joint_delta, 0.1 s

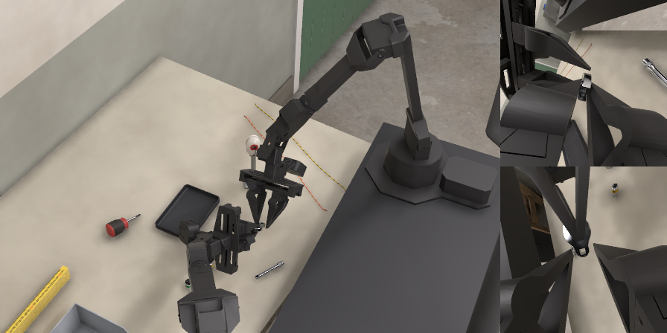R joints 34 15 126 58 39 91, 309 -172 837, -10 57 -82, 96 -16 -23, 27. L joints 55 53 70 89 43 -9, 319 -143 842, -21 -89 -41, -15 44 -88, 7. Camera -194 933 2268, 30 -63 -72, -90 -44 0

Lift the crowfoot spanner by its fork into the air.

R498495500492505508497 L493499511498512500495
